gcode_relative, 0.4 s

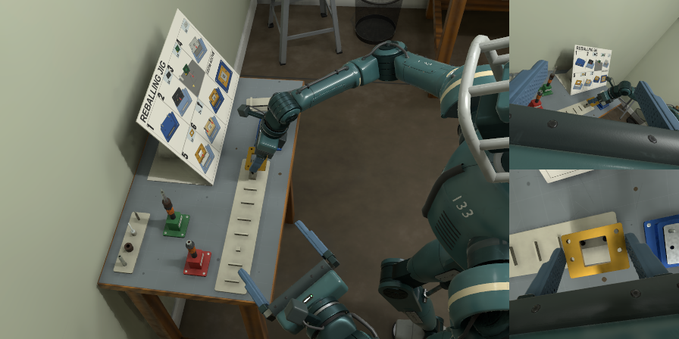R 558 -267 73, 40 5 -92, 1 -100 -5, 75. L 425 190 446, 66 -75 -7, -70 -65 30, 110. Base. Camera 325 569 1240, 16 -55 -82, -98 -16 -9

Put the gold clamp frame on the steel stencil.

T1 G91 G1 X-12.4 Y-93.7 Z-0.2 A-1.6 B-3.0 C-0.3 S69.3
